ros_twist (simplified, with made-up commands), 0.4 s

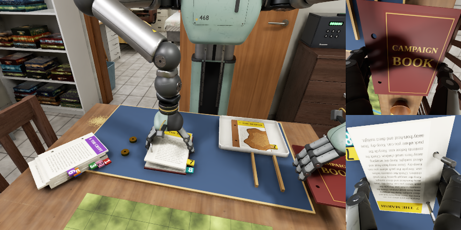R 490 -131 35, 0 0 -100, -2 -100 0, 126, tips 0 -77 144, 23 66 146, 0 66 146, -23 66 146. L 615 293 120, 0 -4 -100, 4 100 -4, 126, tips 0 79 143, 23 -72 146, 0 -71 146, -23 -71 146. Base. Camera 1013 -24 506, -83 -15 -54, -17 99 -1

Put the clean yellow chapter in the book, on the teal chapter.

right_twist: {linear: {x: 0.001, y: 0.000, z: 0.004}, angular: {x: 0.00, y: 0.00, z: 0.00}}
right_gripper: {position: 0.126}
right_thumb: {thumb_x: 0.000, thumb_y: -0.017, thumb_z: -0.007}
right_index: {index_x: 0.000, index_y: 0.009, index_z: -0.001}
right_middle: {middle_x: 0.000, middle_y: 0.012, middle_z: -0.002}
right_ring: {ring_x: 0.000, ring_y: 0.009, ring_z: -0.001}
left_twist: {linear: {x: 0.000, y: 0.000, z: 0.000}, angular: {x: 0.00, y: 0.00, z: 0.00}}
left_gripper: {position: 0.117}
left_thumb: {thumb_x: 0.000, thumb_y: 0.000, thumb_z: 0.000}
left_index: {index_x: 0.000, index_y: 0.000, index_z: 0.000}
left_middle: {middle_x: 0.000, middle_y: 0.000, middle_z: 0.000}
left_ring: {ring_x: 0.000, ring_y: 0.000, ring_z: 0.000}
cmd_vel: {linear: {x: 0.000, y: 0.000}, angular: {z: 0.000}}
